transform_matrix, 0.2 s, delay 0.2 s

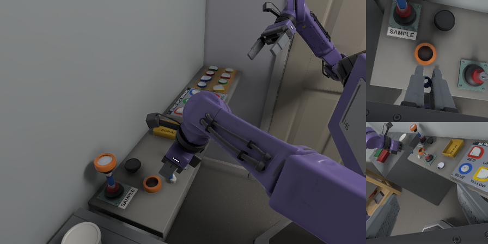R 354 -287 235, 47 73 -49, 61 -67 -43, 94. L 569 142 79, 45 -8 -89, -18 -98 0, 15. Base. Camera 436 521 518, 19 -78 -59, -97 -23 -1
right matrix: 0.644 0.605 0.467 0.354 0.101 -0.673 0.733 -0.287 0.758 -0.425 -0.495 0.235; gripper: 0.094
left matrix: 0.877 -0.177 0.446 0.569 -0.160 -0.984 -0.077 0.142 0.453 -0.004 -0.892 0.079; gripper: 0.015
base: 0.000 0.000 0.000

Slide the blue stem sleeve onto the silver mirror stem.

right matrix: 0.644 0.606 0.467 0.354 0.101 -0.672 0.733 -0.287 0.758 -0.425 -0.494 0.235
left matrix: 0.848 -0.299 0.438 0.572 -0.266 -0.954 -0.137 0.043 0.459 0.000 -0.888 0.122; gripper: 0.009
